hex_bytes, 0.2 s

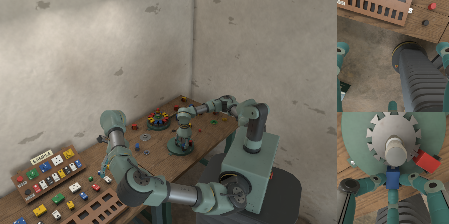R 78 1091 1264, 0 100 0, 98 0 -21, 21, tips 0 -20 147, 16 11 147, -14 9 146. L -213 779 773, 0 100 0, -4 0 100, 142, tips 0 82 147, 71 -41 147, -71 -41 147. Base. Camera 1159, -1 55 84, 100 2 0

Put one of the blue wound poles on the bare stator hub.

7FF7FE75A800800800D538007E78068198118057E8817803800800800800800800000800800800800800800800800800800800800
